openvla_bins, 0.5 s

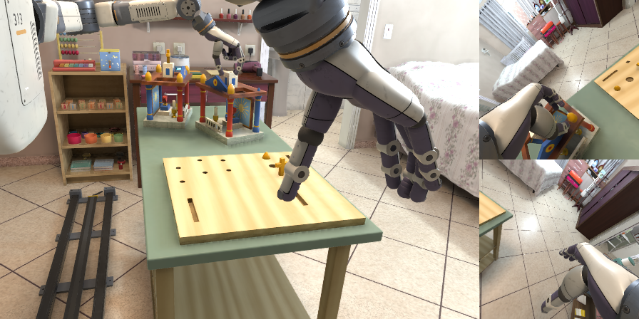R 101 24 360, -5 92 38, 96 -5 26, 96, tips 15 -12 123, 21 106 124, 4 106 125, -13 107 122, -28 104 102. L -35 -281 1195, 4 92 40, -98 11 -15, 31, tips 15 -24 125, 24 -69 125, 6 -70 125, -10 -40 66, -22 -39 60. Base. Camera 439, 5 -92 -38

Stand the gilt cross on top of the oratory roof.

128 128 128 128 128 128 255 128 128 128 128 128 128 128 128 128 128 128 128 128 128 128 164 180 80 126 192 161 81 128 128 128 128 128 128 128 128 128 128 128 128 128 128 128 128 128 128
